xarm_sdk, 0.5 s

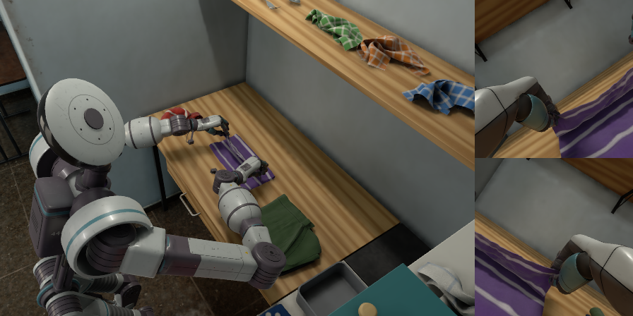R 783 68 898, 60 7 -80, 79 9 60, 0, tips 21 51 152, 29 67 154, 6 67 154. L 786 375 902, 59 -9 -80, -79 13 -60, 0, tips 18 -54 153, 30 -65 156, 6 -64 156. Base. Camera 16 -878 2212, 40 58 -71, 84 -54 2
right.set_servo_cartesian([782.9, 68.1, 898.1, 143.0, -0.1, 96.7])
right.set_gripper_position(0)
right.move_thumb(20.6, 50.8, 151.8)
right.move_index(29.2, 67.4, 154.0)
right.move_middle(6.0, 67.2, 153.6)
left.set_servo_cartesian([785.5, 374.5, 902.1, -143.1, 0.4, -99.0])
left.set_gripper_position(0)
left.move_thumb(17.8, -53.7, 152.8)
left.move_index(29.7, -65.4, 155.7)
left.move_middle(6.5, -64.2, 156.0)
base.move(0.0, 0.0, 0.0)

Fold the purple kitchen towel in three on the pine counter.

right.set_servo_cartesian([751.9, 68.8, 873.8, 138.1, -0.1, 96.8])
right.move_thumb(25.2, 77.3, 140.0)
right.move_index(28.9, 49.5, 146.1)
right.move_middle(6.5, 59.6, 150.1)
left.set_servo_cartesian([755.2, 374.4, 877.3, -138.0, 0.6, -99.1])
left.move_thumb(25.7, -84.3, 138.9)
left.move_index(28.3, -40.7, 145.0)
left.move_middle(7.0, -51.4, 149.2)
base.move(-0.1, -0.1, 0.0)
